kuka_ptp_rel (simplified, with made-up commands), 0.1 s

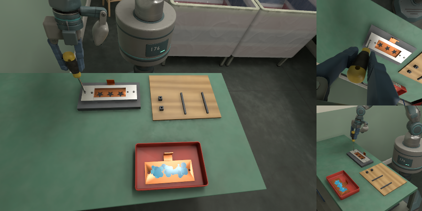R joints 53 21 109 2 38 -40, 365 -435 180, 14 -15 -98, 25 96 -11, 30. Torso joints 144. Base. Camera 818 -426 604, -41 33 -85, 47 88 11

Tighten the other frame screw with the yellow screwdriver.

PTP_REL {A1 -0.42, A2 -0.16, A3 0.35, A4 -1.22, A5 -0.70, A6 5.25}
GRIP(0.0)
